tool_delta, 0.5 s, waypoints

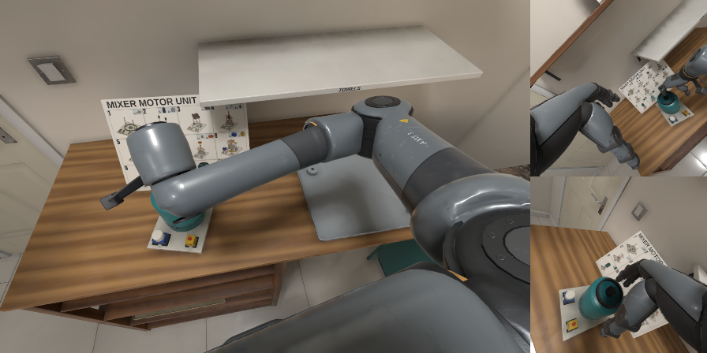R -219 437 292, 1 100 0, -63 0 78, 83, tips 17 -4 123, 28 96 125, 6 96 124, -13 40 67. L -423 110 137, -1 100 0, -1 0 -100, 96, tips 17 13 122, 29 -106 123, 6 -107 125, -18 -107 121. Base. Head -20 54. Camera 1592, 0 80 59, 100 0 0

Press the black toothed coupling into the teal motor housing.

done
